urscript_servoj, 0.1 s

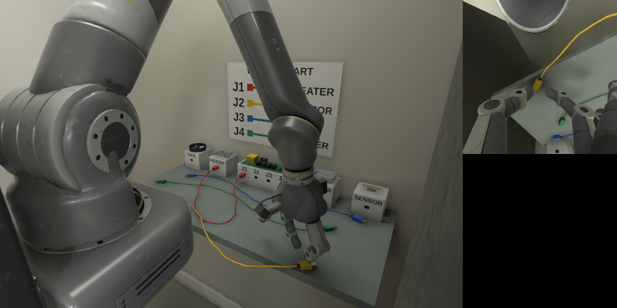R joints -8 35 -40 139 -97 -24 34, 392 -194 59, 11 -8 -99, 60 80 0, 23, tips 0 -24 176, 30 124 157, 0 22 178, -30 122 160. Torso joints 875. Base. Camera -107 -310 467, 81 48 -35, 50 -87 -2
servoj([-0.1426, 0.6104, -0.6996, 2.4202, -1.6911, -0.4158, 0.5851])
rq_move(217)
set_thumb([0.000, -0.024, 0.176])
set_index([0.030, 0.124, 0.157])
set_middle([0.000, 0.022, 0.178])
set_ring([-0.030, 0.122, 0.160])
set_torso([0.875])
set_base([0.000, 0.000, 0.0000])

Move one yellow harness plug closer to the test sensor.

servoj([-0.1270, 0.6153, -0.6872, 2.4200, -1.6748, -0.4095, 0.5698])
set_ring([-0.030, 0.126, 0.156])
set_base([0.000, 0.000, -0.0003])
